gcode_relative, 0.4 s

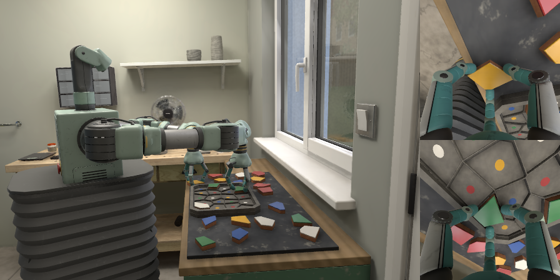R 604 -42 51, 0 0 -100, 3 100 0, 48, tips 0 -33 146, 27 16 146, -28 16 147. L 500 197 32, 0 0 -100, 98 -19 0, 57, tips 0 36 147, 32 -18 147, -32 -19 147. Base. Camera -81 -1079 456, 46 87 -16, 88 -47 -4

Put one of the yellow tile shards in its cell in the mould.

T1 G91 G1 X2.5 Y4.9 Z15.3 A0.0 B0.0 C0.0 S50.2
T2 G91 G1 X0.0 Y0.0 Z0.0 A0.0 B0.0 C0.0 S39.8
T2 M100 (thumb) 0.0 -5.4 -1.7
T2 M100 (index) -6.5 4.2 -2.6
T2 M100 (middle) 6.6 3.8 -2.5
